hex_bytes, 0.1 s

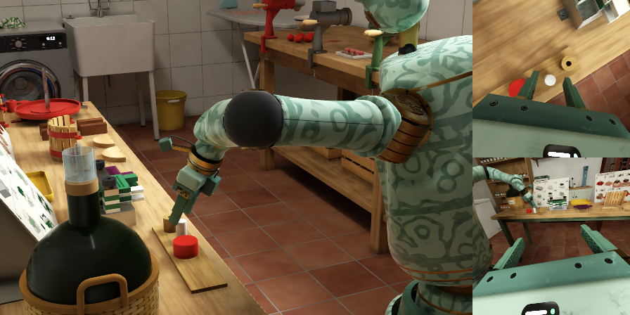R 331 465 1719, -84 7 -54, -54 -13 83, 110. L -125 534 1233, -39 91 16, 36 0 93, 49. Base. Camera 603, -1 32 95, 100 2 0

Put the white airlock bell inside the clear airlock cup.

80080080080080080000080280A8258008008008E6800800800
